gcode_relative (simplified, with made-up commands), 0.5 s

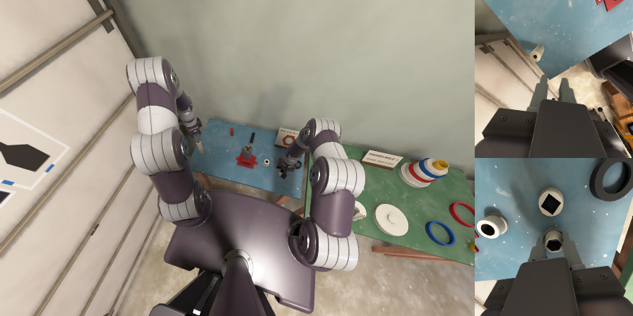R 437 -136 713, 0 0 -100, 6 -100 0, 32. L 407 356 914, 0 -1 -100, -70 -71 1, 24. Base. Head 16 62. Camera 5 19 1594, 45 13 -88, 27 -96 0

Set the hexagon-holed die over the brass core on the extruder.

T1 G91 G1 X5.9 Y41.6 Z74.3 A0.0 B-0.3 C-0.6 S23.7
